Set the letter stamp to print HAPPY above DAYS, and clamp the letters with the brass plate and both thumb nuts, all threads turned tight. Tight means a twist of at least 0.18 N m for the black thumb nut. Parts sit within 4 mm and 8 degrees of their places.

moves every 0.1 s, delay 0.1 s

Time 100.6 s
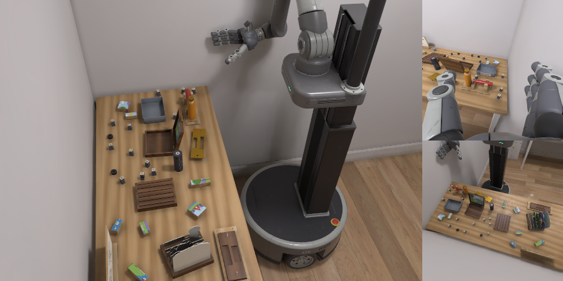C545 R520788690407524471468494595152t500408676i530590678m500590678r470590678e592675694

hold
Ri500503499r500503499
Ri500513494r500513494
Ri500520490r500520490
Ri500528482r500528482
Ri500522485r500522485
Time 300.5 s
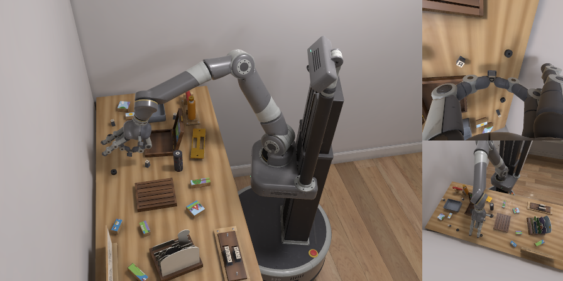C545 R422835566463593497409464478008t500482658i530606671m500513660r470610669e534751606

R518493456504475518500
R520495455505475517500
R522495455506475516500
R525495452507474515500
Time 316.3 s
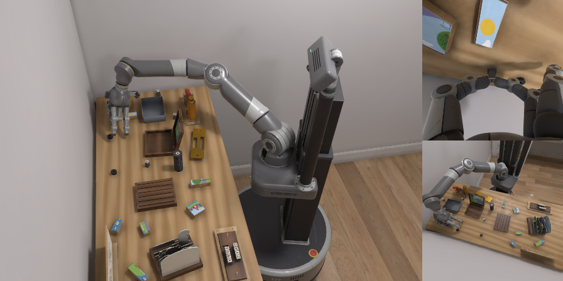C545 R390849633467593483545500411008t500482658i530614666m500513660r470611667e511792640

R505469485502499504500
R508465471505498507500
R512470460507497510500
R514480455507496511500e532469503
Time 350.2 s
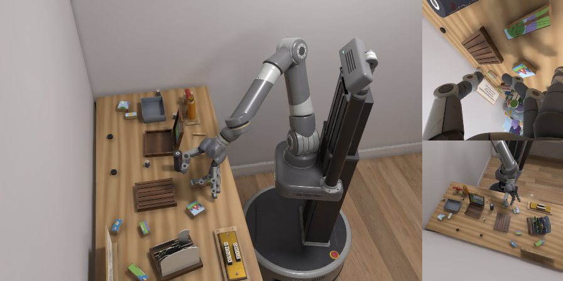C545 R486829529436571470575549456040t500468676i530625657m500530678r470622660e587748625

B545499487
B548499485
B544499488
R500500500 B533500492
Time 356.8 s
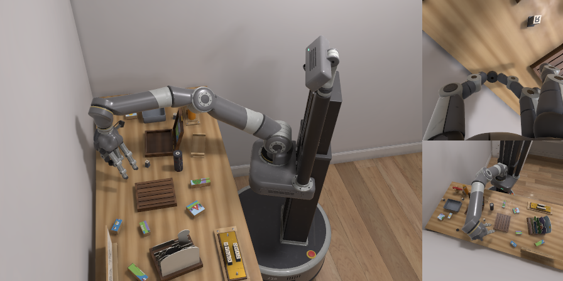C545 R403834554495600499583503445020t500476676i530603673m500520678r470604672e496785591

R508472480497497515500i500499500
R509478479496497516500
R512479475495496517500e527475530
R514482469494495519500
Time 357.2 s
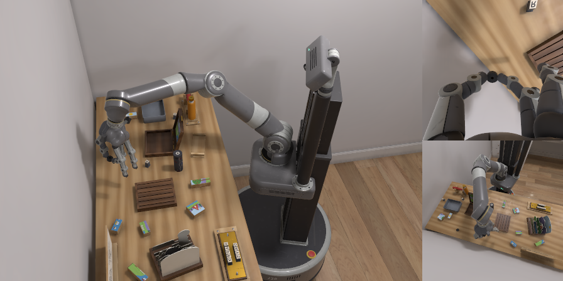C545 R406821545473596494583520448020t500476676i530600674m500520678r470601673e506771599

R516484465493495520500
R522485457491494521500
R526488450490492521500e529481519
R530490448490491519500e524485512
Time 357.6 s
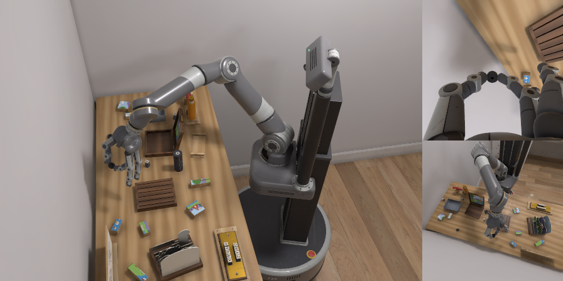C545 R414814528446582482578540452020t500476676i530600673m500520678r470601673e520761609

R532492447491491515500e520487504
R534494448492490511500e515490497
R535495449493490508500e510492494
R536495451495490505500e505494491
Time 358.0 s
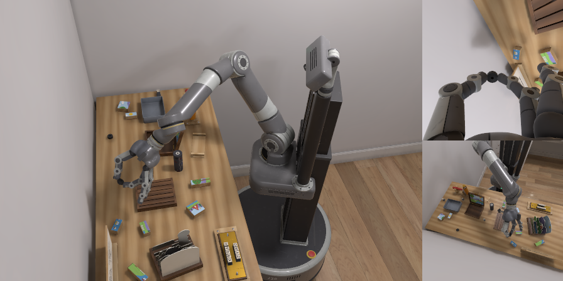C545 R427810505434566465574551457020t500476676i530600673m500520678r470601673e529755610

R538496452497490501500e501497489
R540496453498490499500e499498488
R541496456498491499500e498499488
R543496458498491499500e498499489
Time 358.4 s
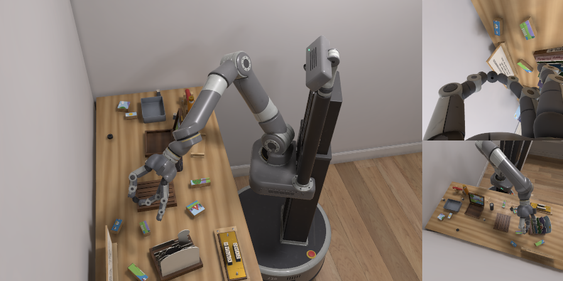C545 R445808483439563453579551465020t500476676i530600673m500520678r470601673e530752605

R545496459499490499500e499499488
R546496461499490499500e499499488
R548496463499491498500e499499488
R549497465500491497500
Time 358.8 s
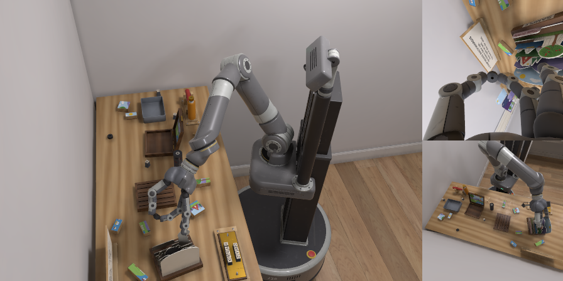C545 R465807465447563444584549476020t500476676i530600673m500520678r470601673e530751599

R550497467502490495500
R551497469506490493500
R551498471509491492500
R550501473512492491500e490507465
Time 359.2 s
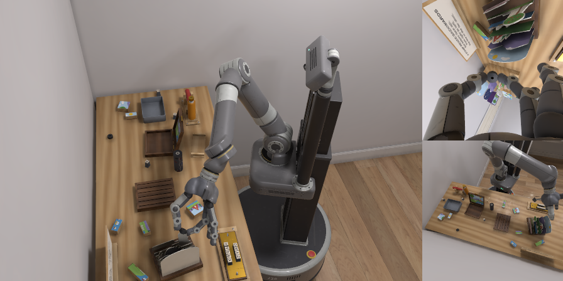C545 R488806450461571441590543491020t500476676i530600673m500520678r470601673e529752591

R545502478514492490500
R540503481515493490500e492511457
R537505484516494491500e496511454
R533508486516495492500e502511453
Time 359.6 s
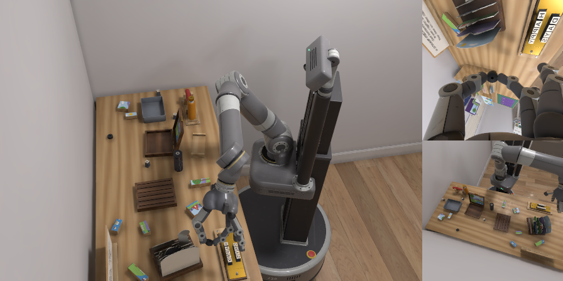C545 R508807441478586455595529509020t500476676i530600673m500520678r470601673e525755574

R530509488516496492500e506512452
R528513489518496492500
R526519490519496493500
R524524491518496494500
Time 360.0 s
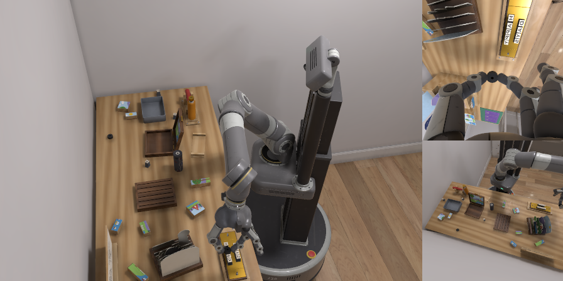C545 R521812436492597478597513522020t500476676i530600673m500520678r470601673e527761552

R521533494516497494500
R516543496512498496500
R509543497507499498500
R504535499e489512496
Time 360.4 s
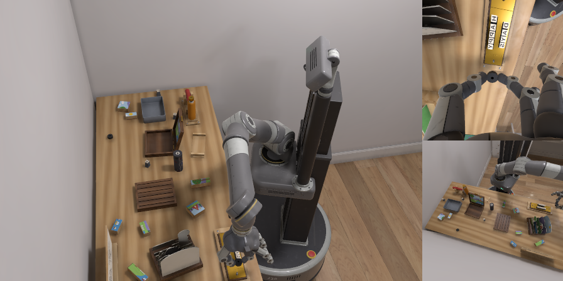C545 R530828434500600499596500528020t500476676i530600673m500520678r470601673e531770534

R501524501
R500514501
R501506500
R500504500
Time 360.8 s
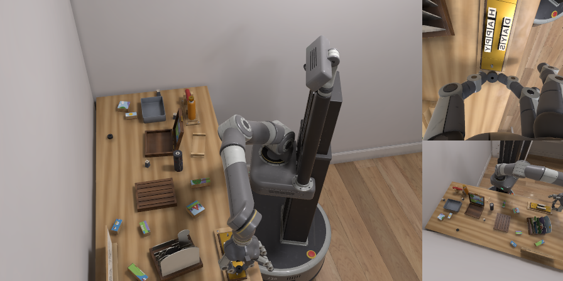C545 R530838434500600500596500528020t500476676i530600673m500520678r470601673e527774533

R499503501
R499502501
R500502500
R500503500
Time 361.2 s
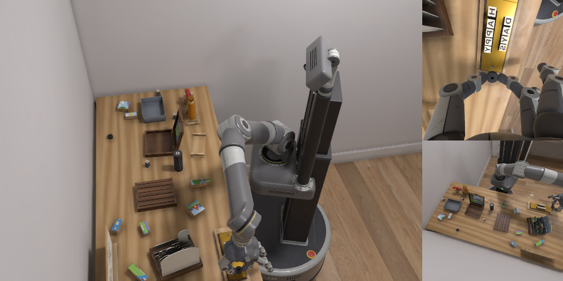C545 R530839434500600500596500527020t500476676i530600673m500520678r470601673e527774533

R500503500
R500503500
R500503500
R500503501
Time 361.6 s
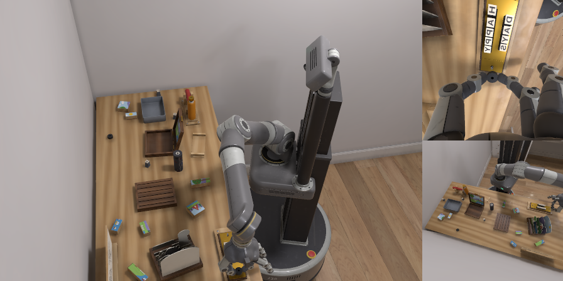C545 R530841434500600500596500527020t500476676i530600673m500520678r470601673e526774533

R500502501
hold
hold
R499500502
R498501504
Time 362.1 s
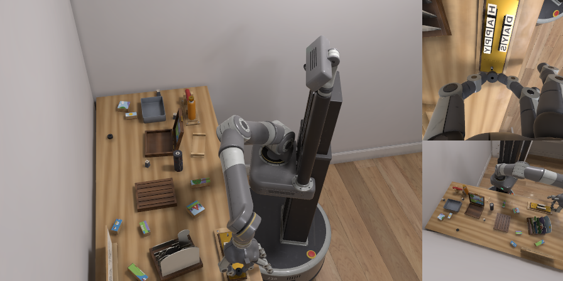C545 R530842434500600500596500527020t500476676i530600673m500520678r470601673e526775533

R498502504501500500500
R499503504
R499504503
R499504502
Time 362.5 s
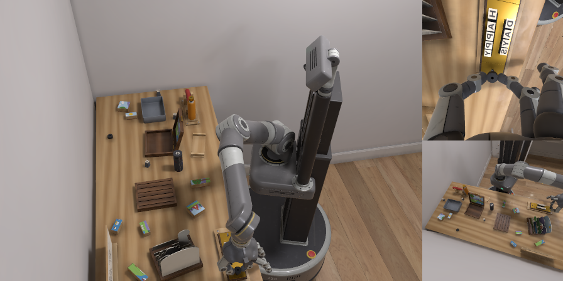C545 R529843436500600501596500527020t500476676i530600673m500520678r470601673e525774534

R500503500
R500503500
R500503500
R500503500
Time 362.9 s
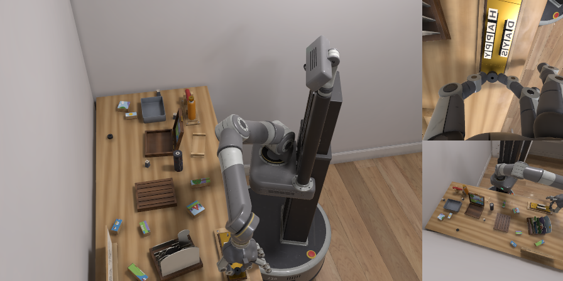C545 R529844436500600501596500528020t500476676i530600673m500520678r470601673e525775534

R500503500
R500503500
R500503500
R500503501
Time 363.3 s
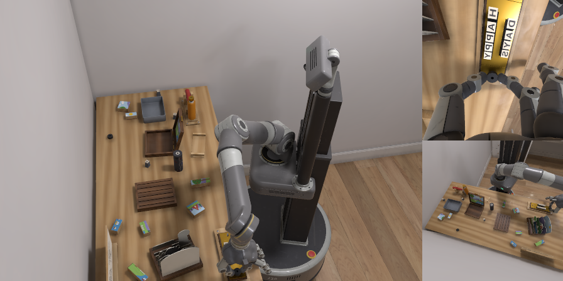C545 R529846436500600501596500527020t500476676i530600673m500520678r470601673e524775534

R500502501
hold
hold
R500499500499499500500t500509497i500502499m500486495r500502499
